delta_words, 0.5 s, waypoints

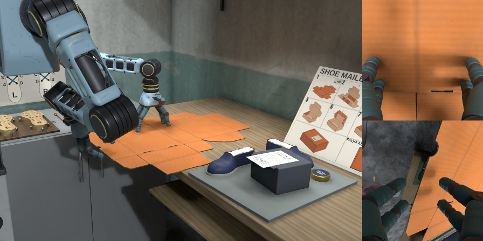R -246 479 1201, 47 83 30, 48 -53 70, 44, tips 19 -30 131, 19 30 131, -19 30 131, -19 -30 131. L -108 491 1467, 0 100 0, -83 0 -56, 112, tips 18 66 131, 19 -66 131, -19 -66 131, -19 67 131. Base. Camera 1376, 0 31 95, 100 -1 0

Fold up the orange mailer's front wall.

R left 6 down 9 away 53 tipaway 22 ccw 5 tipright 4 close 1t500500500i500499500m500499500r500500500 L down 5 tipaway 0t501499500i500500500m500500500r500499501 B500500500
